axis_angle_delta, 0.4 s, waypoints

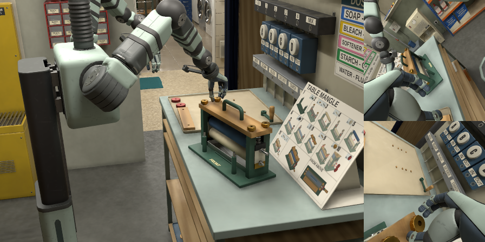R 541 92 1063, 1 1 -100, 89 46 1, 37, tips 13 15 104, 20 64 105, 5 64 105, -8 34 55. L 351 321 1143, 2 -1 -100, -25 97 -1, 37, tips 13 -14 104, 20 -64 105, 5 -64 105, -9 -34 55. Base. Camera -105 -1349 1605, 30 88 -38, 94 -34 -3

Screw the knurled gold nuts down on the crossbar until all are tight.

right position: -0.3 0.0 2.5; rotation: -0.01 0.01 1.00 2.5; gripper: 3.8; thumb: 0.0 0.0 0.0; index: 0.0 0.1 0.0; middle: 0.0 0.0 0.0; ring: 0.0 0.0 0.0
left position: 0.0 0.0 0.0; gripper: 3.6; thumb: 0.0 0.0 0.0; index: 0.0 0.0 0.0; middle: 0.0 0.0 0.0; ring: 0.0 0.0 -0.1
base: 0.0 0.0 0.0
